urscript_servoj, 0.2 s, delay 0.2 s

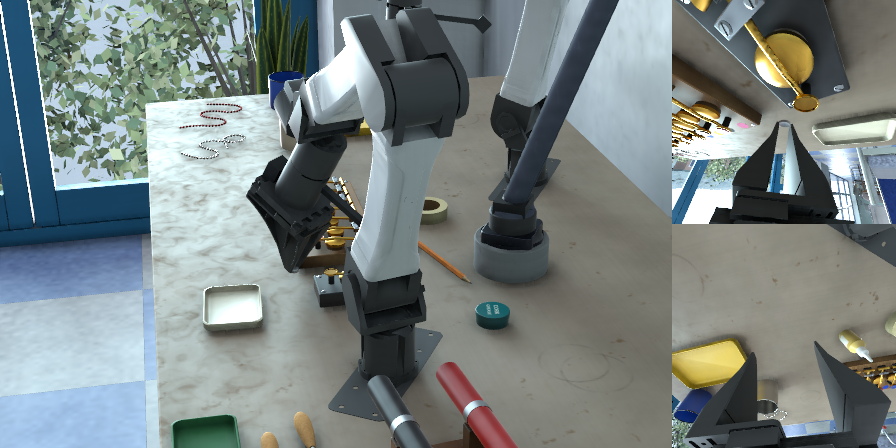R joints -8 -12 116 74 87 -42, 250 -348 115, 5 5 -100, -56 83 1, 75. L joints 44 -19 143 30 105 28, 253 149 31, 49 -10 -87, 21 98 1, 14. Camera -344 1312 705, 38 -82 -43, -91 -41 -3
servoj([-0.1442, -0.2049, 2.0225, 1.2854, 1.5169, -0.7359]) # right
rq_move(2) # right
servoj([0.7668, -0.3253, 2.4924, 0.5212, 1.8411, 0.4908]) # left
rq_move(207) # left

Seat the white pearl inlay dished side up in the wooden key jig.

servoj([0.8180, -0.1084, 2.1790, 0.6729, 1.7797, 0.3984]) # left
rq_move(213) # left
